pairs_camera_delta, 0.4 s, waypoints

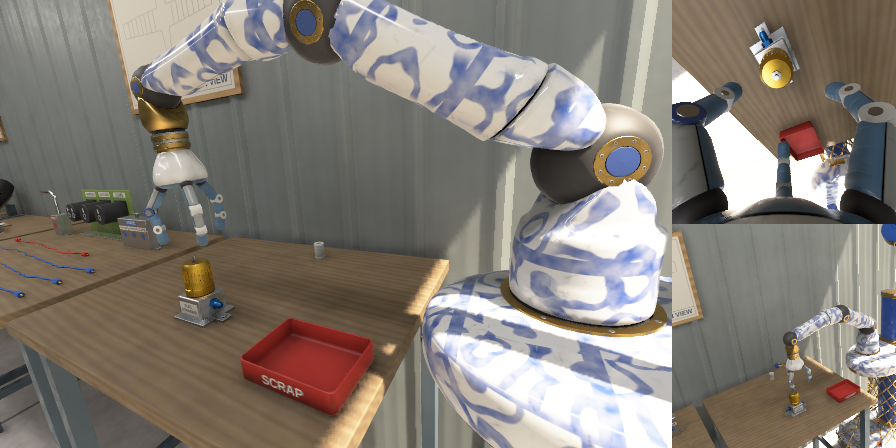R -262 15 594, 15 96 25, 99 -16 3, 102, tips 0 -59 147, 51 29 147, -51 29 147. Base. Camera 1171, -8 -97 -25

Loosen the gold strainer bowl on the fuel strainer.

position x=-18 y=-1 z=+15 rotation rx=+1.7 ry=+13.9 rz=+7.5 thumb thumb_x=+0 thumb_y=+0 thumb_z=+0 index index_x=+1 index_y=+0 index_z=+0 middle middle_x=+0 middle_y=+0 middle_z=+0 | base forward=+0 left=+0 turn_left=+0.0
